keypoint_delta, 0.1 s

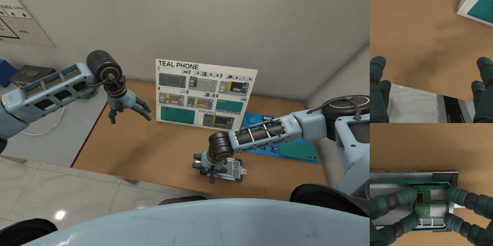R 99 650 168, -5 100 -3, -99 -4 16, 29, tips 19 -23 109, 19 23 109, -19 23 109, -19 -23 109. L -206 477 319, 0 100 0, 99 0 11, 112, tips 19 66 131, 19 -66 131, -19 -66 131, -19 66 131. Base. Camera 665, 0 86 51, 100 0 0

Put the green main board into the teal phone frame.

R504503500483500504512501500t500504498i500492496m500493496r500507496 L500500500 B500500500
